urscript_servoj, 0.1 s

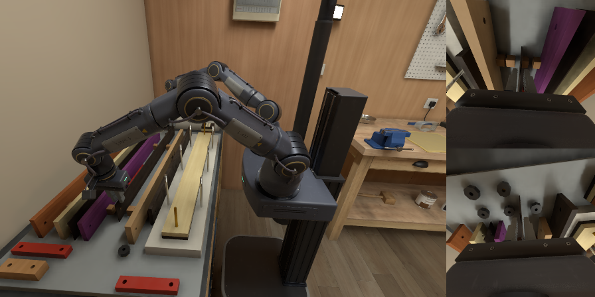R joints 22 55 -8 47 2 76 64, 590 -418 101, 0 26 -97, -100 2 1, 13. L joints 7 52 -5 64 -1 64 79, 601 253 101, -1 -26 -97, 100 -2 0, 13. Torso joints 586. Base. Camera 255 778 590, 2 -88 -47, -100 -4 4
servoj([0.3771, 0.9530, -0.1378, 0.8263, 0.0332, 1.3255, 1.1244]) # right
rq_move(225) # right
servoj([0.1202, 0.8989, -0.0839, 1.1157, -0.0214, 1.1170, 1.3854]) # left
rq_move(225) # left
set_torso([0.586])
set_base([0.000, 0.000, 0.0000])

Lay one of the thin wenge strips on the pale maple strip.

servoj([0.3827, 0.9635, -0.1378, 0.8407, 0.0350, 1.2980, 1.1187]) # right
servoj([0.1272, 0.9143, -0.0850, 1.1226, -0.0199, 1.0928, 1.3789]) # left
